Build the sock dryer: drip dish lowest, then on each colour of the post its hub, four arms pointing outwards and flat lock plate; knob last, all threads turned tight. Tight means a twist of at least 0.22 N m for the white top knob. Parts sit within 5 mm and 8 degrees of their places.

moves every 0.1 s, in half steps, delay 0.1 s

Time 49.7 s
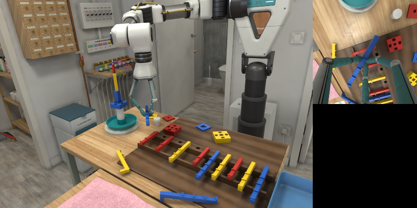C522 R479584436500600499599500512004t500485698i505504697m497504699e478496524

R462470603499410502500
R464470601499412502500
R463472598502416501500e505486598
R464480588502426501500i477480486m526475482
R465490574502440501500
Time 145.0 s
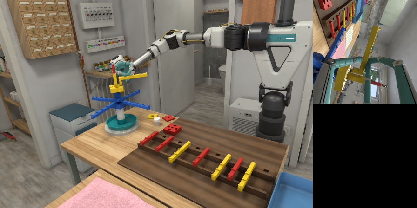C522 R456560483529505404479403489009t500489699i507508697m500510695e518532585

R503502502t501526489i473484486
R504504501t501526489
R504506501t501526489
R504508501t501526489
R503510500t501526489
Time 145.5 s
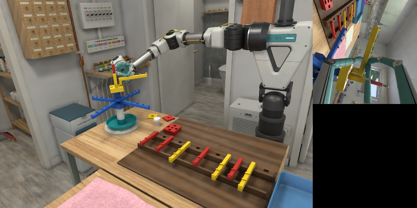C522 R456561484529505404479403489009t500489698i507508697m500510695e518532585

R503512500t501526489
R503516500t501526489
R504518501t501526489
R504518501t501526489
R504516501t501526489
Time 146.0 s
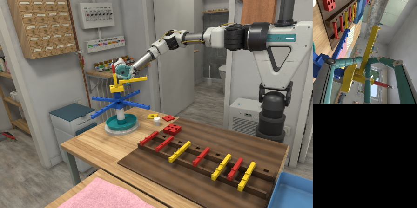C522 R456565484529505404479403489009t500489698i507508697m500510695e517532583

Rt501526489
Rt501526489
Rt501525490
Rt501525490
Rt501525490
Rt501519492i479488490m515485491
Rt500507498i493496498m505494498
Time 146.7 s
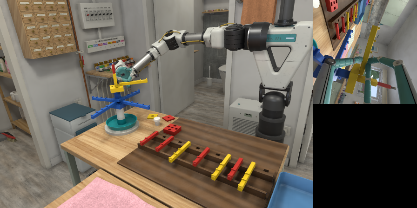C522 R456567484529505404479403489009t500489699i507508697m500510695e517532583

Rt500499500i501500500m499500500
Rt500499500i501501500m499500500
Rt500498500i501501500m498500500
Rt500498500i501501500m498500500
R502496504t500494500i505502500m492502501
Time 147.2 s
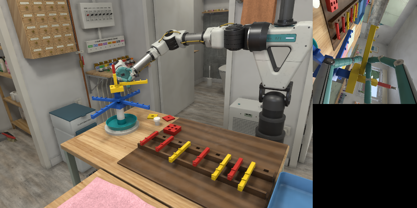C522 R456567484529505404479403489014t500486699i509509697m499512696e517532583

R497496523t500487500i512505501m481504502
R491496541t500485500i516506502m477505503
R487494556m483503502
R487494556m492501501
R492494539
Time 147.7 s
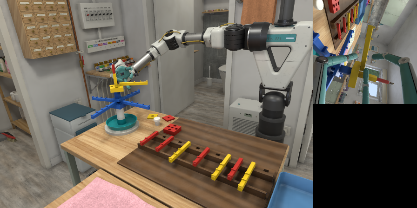C522 R453567491529505404479403489048t500469699i525516699m475517699e517532583

Ri501500500
R503496505499498502500m499499500
R504496501
hold
hold
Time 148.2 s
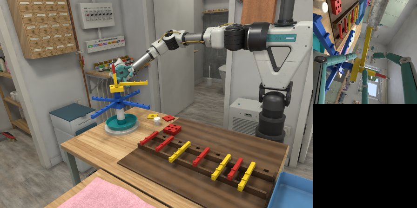C522 R452567494529505404480403489049t500469699i527516699m473516699e517532583

hold
R504488501e492492491
R504474501e492476491
R504458501e490456490
R506444499e490442487
R506434499e490436490
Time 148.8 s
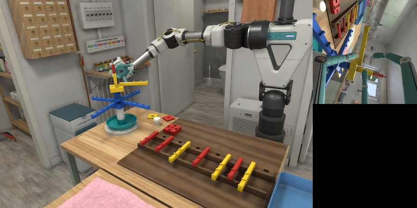C522 R452563495529505404480403489049t500469699i527516699m473515699e517528583

R506424499e493434492
R504430498e493440492
R504434498e492444491
R504440498e491448488
R503442500e491448488
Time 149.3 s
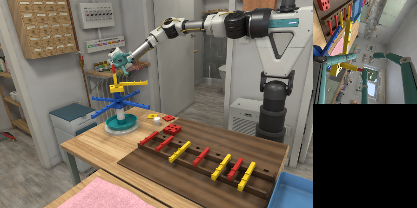C522 R453549495529505405480403489049t500469699i527516699m473515699e517514583

R504440501e493448489
R504440501e493448489
R503440500e493448489
R503444500e491448488
R504454498e490452487
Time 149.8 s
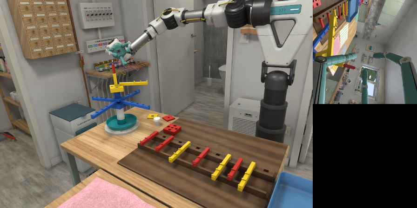C522 R452537495529505405480403489049t500469699i527516699m473515699e516500582

R506466499e491468488
Re493488489
hold
hold
hold
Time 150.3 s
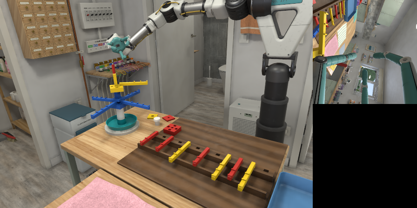C522 R452531494529505405480403489049t500469699i527516699m473515699e516492582

R504492518503506502500
R503492535506512505500
R507494549512514507500
R513498541520510510500
R524508509530496513500e509468507
